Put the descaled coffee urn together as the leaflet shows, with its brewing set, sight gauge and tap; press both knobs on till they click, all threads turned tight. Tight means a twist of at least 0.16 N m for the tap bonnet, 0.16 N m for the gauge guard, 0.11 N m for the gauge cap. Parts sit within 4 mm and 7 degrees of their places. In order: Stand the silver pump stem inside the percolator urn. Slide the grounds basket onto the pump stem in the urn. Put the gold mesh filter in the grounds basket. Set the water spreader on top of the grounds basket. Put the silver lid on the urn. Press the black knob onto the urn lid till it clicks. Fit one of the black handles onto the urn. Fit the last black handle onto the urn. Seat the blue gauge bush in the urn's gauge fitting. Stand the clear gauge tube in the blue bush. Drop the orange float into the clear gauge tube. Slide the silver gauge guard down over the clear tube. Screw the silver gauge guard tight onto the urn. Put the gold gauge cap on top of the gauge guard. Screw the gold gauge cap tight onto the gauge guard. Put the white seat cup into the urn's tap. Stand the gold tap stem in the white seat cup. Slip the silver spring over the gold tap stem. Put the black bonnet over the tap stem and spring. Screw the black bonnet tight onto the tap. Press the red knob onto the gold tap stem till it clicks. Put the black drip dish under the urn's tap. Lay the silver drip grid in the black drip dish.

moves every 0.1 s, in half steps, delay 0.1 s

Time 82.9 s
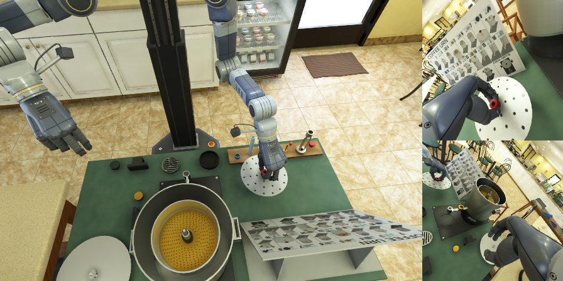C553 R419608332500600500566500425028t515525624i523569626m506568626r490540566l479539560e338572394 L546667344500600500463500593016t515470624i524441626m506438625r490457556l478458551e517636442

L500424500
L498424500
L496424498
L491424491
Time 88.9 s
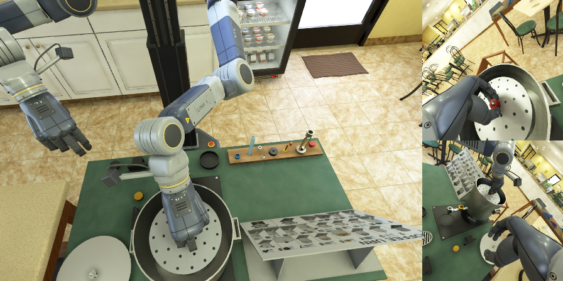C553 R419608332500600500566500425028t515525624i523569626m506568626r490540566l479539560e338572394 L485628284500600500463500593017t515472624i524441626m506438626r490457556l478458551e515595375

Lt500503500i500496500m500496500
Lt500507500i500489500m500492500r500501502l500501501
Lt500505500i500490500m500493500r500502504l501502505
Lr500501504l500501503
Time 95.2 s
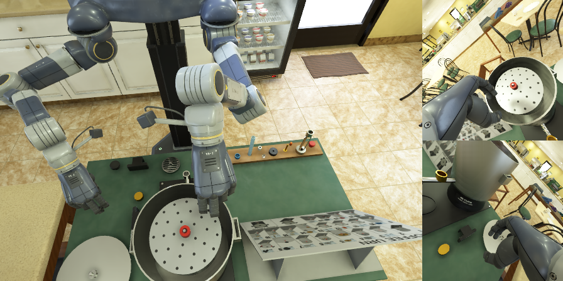C553 R415659310500600500550500413036t515521624i523572626m506573626r490540566l479539560e346616384 L501611302500600499488501599036t515479624i524428626m506428625r490460566l479461560e532617373

R485550410498526500500e545514456 L572488582502532500500e570526538
R485550410498526500500e549510455 L572494582502534500500e583514547
R485546412498526500500e555512456 L572502584502534500500e594508560
R487544416498524502500e559512456 L570510584502534500500e596506577
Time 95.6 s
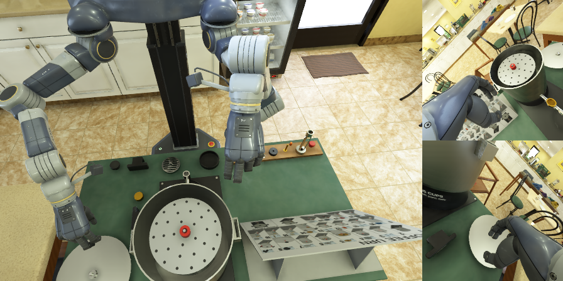C553 R412669292501600501535500406037t515521624i523572626m506573626r490540566l479539560e353618377 L515609318500600499510501600036t515479624i524428626m506428625r490460566l479461560e544620380

R488542424498522502500e561510458 L568514580502532500500e590504584
R489538434498520500500 L562516575502530500500e581500589
R491532449498516500500 L553516566502526500500e565502585
R494526461498512500500 L546514557500522502500e550500578
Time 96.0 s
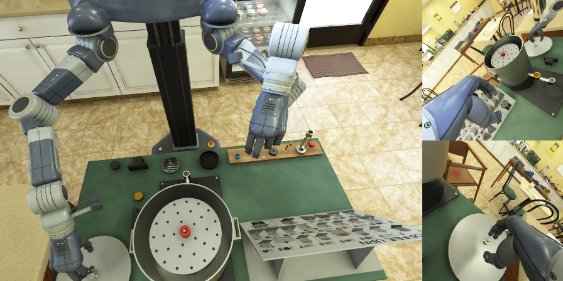C553 R409680273500600501517501401037t515521624i523572626m506573626r490540566l479539560e368620367 L531612337501600500535500594036t515479624i524428626m506428625r490460566l479461560e567622402

R495520475 L536510544500518502500e538492562
R495516487498504500500 L525506531502512500500e527490547
R496510496 L514504520502508500500e515492528
R500506500 L507502511e510494519
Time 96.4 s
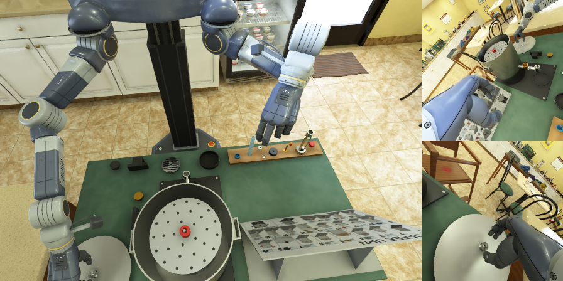C553 R409684268500600500512500401037t515521624i523572626m506573626r490540566l479539560e373622365 L538614345500600500546500589036t515479624i524428626m506428625r490460566l479461560e574620414

L503500506
hold
hold
hold
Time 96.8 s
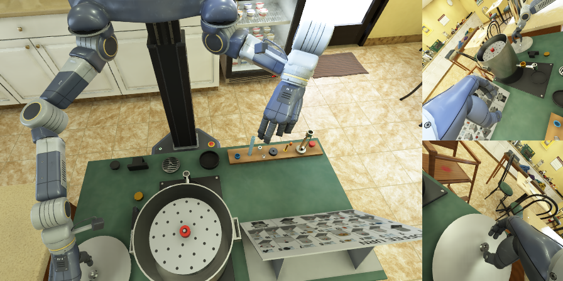C553 R409685268500600500512500401037t515521624i523572626m506573626r490540566l479539560e373622365 L539615346500600500547500588036t515479624i524428626m506428625r490460566l479461560e574620415

hold
hold
L496500502
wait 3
R496510504
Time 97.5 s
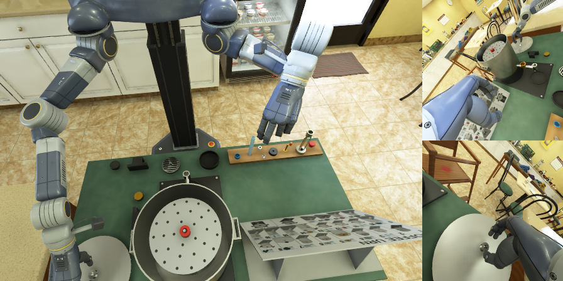C553 R409685268500600500512500401037t515521624i523572626m506573626r490540566l479539560e373622365 L538615346500600500547500588036t515479624i524428626m506428625r490460566l479461560e574620415

R494520503
R496526504
R498524504
R498522504
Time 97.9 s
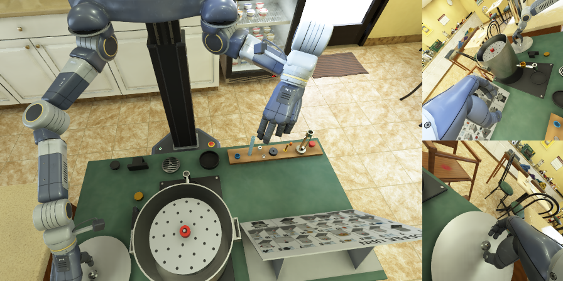C553 R408689268500600500512500401037t515521624i523572626m506573626r490540566l479539560e373624366 L538615346500600500547500588036t515479624i524428626m506428625r490460566l479461560e574620415

R500518502
R500510502
hold
hold
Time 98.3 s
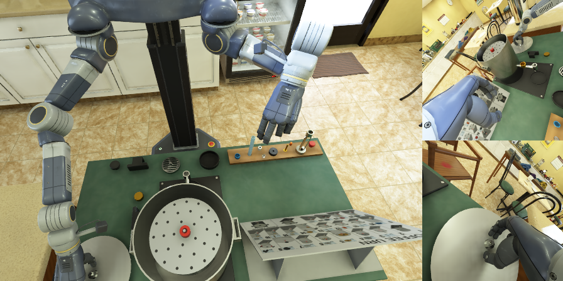C553 R408693268500600500512500401036t515521624i523572626m506573626r490540566l479539560e375626366 L538615346500600500547500588036t515479624i524428626m506428625r490460566l479461560e574620415

Rt500504500i500495500m500495500
Rt500505500m500494500
Rt500505500i500494500m500494500
Rt500504500i500494500m500494500
Rt500503500i500494500m500494500
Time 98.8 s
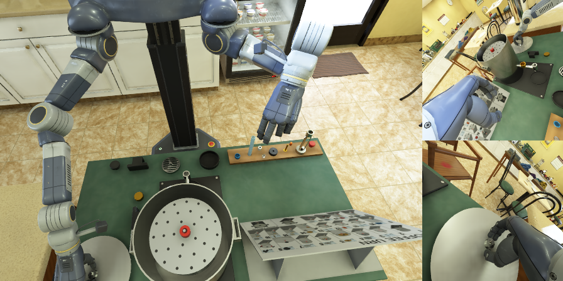C553 R408693268500600500512500401025t515526624i523567626m506567626r490540566l479539560e375626366 L538615346500600500547500588036t515479624i524428626m506428625r490460566l479461560e574620415

Rt500503500i500494500m500494500
Rt500504500i500499499m500494499
Rt500501500i500498499m500499499
Rt501508498i499495498m500497498r500500499l500500499
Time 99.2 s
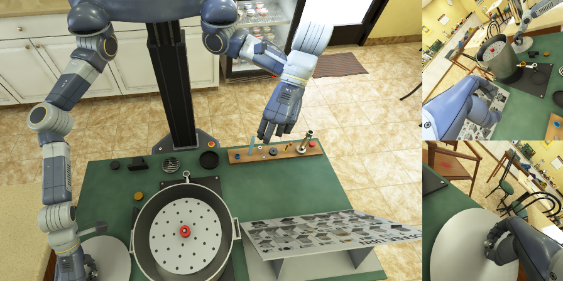C553 R408693268500600500512500401019t515528625i524563625m506562626r490540566l479539560e375626366 L538615346500600500547500588036t515479624i524428626m506428625r490460566l479461560e574620415

Rt501514496i499491498m500493497r500500497l501500497
hold
Rt501513496i499491498r500500497l501501497
Rt501514496r500500497l501500498
Rm500493497l500500498
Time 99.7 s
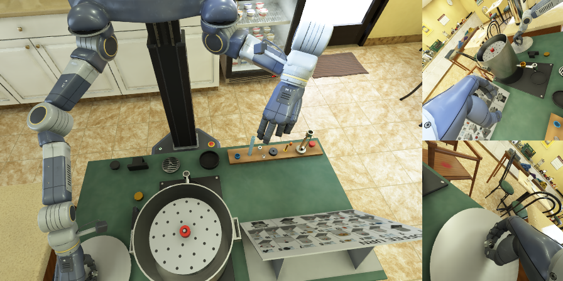C553 R408693268500600500512500401016t515530624i524561626m506561625r490540563l479539557e375626366 L538615346500600500547500588036t515479624i524428626m506428625r490460566l479461560e574620415

Rt502515496r500500497l500500498
R500496502l500500498
R500484502t502516495i498491497r500501497l500501498
R502466502l500501498
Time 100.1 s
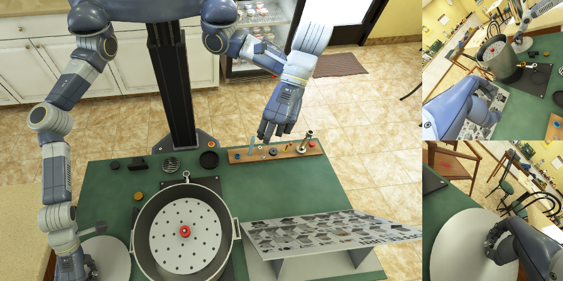C553 R408693268500600500512500401016t515530624i524561626m507561625r490540559l479540554e375626366 L538615346500600500547500588036t515479624i524428626m506428625r490460566l479461560e574620415

R500438502t502518494i498490496m499492496
R500416502t502519494i498489496m499491496r499501498l500501499
R498402504l500501499e481452494
R500398504r500501499e485448492
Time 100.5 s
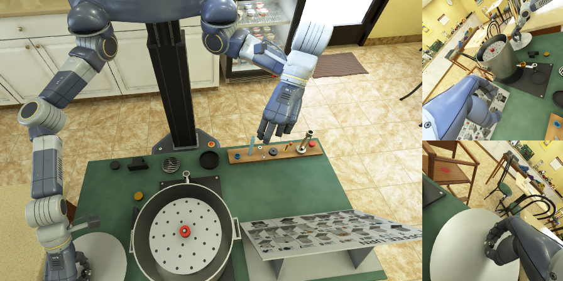C553 R408676268500600500512500401016t515530624i524561625m506560625r490542556l478541551e370618366 L538615346500600500547500588036t515479624i524428626m506428625r490460566l479461560e574620415

R500404502r500502499e493454493
R502416502500500500500e499462494
R500438502e500472496
R498460502e502480496
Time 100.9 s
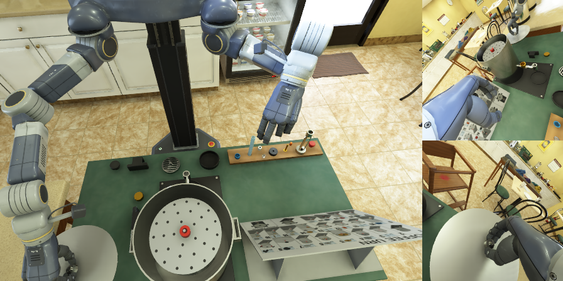C553 R408659268500600500512500401016t515530624i524561625m506560625r490543556l478542551e368610365 L538615346500600500547500588036t515479624i524428626m506428625r490460566l479461560e574620415

R498480504
hold
hold
R500498502
R500496502
